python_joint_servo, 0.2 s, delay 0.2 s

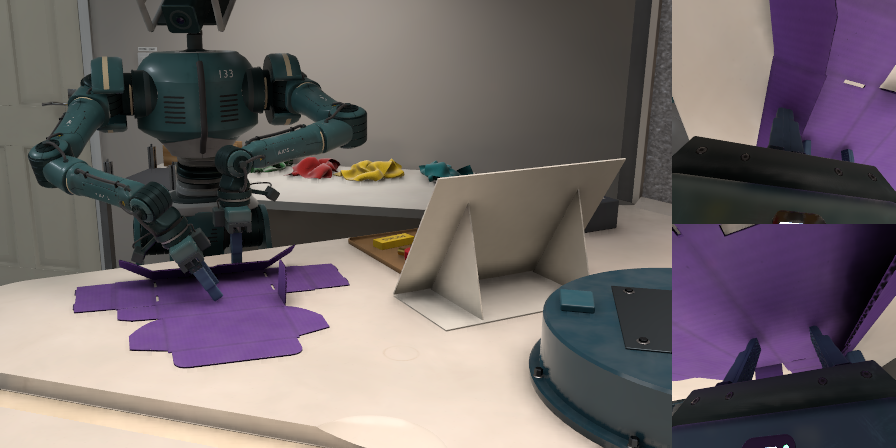R joints 67 22 -78 66 95 -63 -54, 556 -37 18, 1 52 -86, -100 2 0, 69. L joints 79 17 -94 87 81 -82 -18, 461 24 39, 0 -1 -100, 100 3 0, 0. Torso joints 432. Base. Camera 2005 -180 542, -93 25 -27, 26 96 -1
right.servo_j([1.170, 0.392, -1.369, 1.144, 1.650, -1.105, -0.945])
right.gripper.move(0.069)
left.servo_j([1.384, 0.294, -1.644, 1.513, 1.406, -1.427, -0.307])
left.gripper.move(0.000)
torso.move(0.432)
base.move(0.000, 0.000, 0.000)

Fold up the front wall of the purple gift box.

right.servo_j([1.161, 0.388, -1.377, 1.139, 1.641, -1.100, -0.945])
right.gripper.move(0.070)
left.servo_j([1.411, 0.335, -1.624, 1.671, 1.415, -1.478, -0.192])
